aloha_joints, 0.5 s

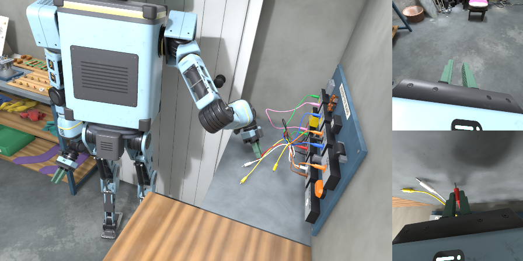R joints -53 27 42 114 13 -92 -78, -82 -649 836, -50 -46 -73, 81 -54 -21, 10. L joints 18 13 -117 26 92 -58 -1, -120 326 504, -80 26 -55, 42 89 -20, 22. Torso joints 512. Base. Camera -1047 -377 1598, 82 2 -58, 10 -99 11
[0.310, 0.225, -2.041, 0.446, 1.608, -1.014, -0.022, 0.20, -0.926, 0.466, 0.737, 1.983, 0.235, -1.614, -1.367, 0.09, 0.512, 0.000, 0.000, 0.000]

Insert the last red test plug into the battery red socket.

[0.311, 0.225, -2.042, 0.447, 1.608, -1.014, -0.021, 0.20, -0.962, 0.475, 0.872, 2.103, 0.384, -1.723, -1.411, 0.00, 0.512, 0.000, 0.000, 0.000]
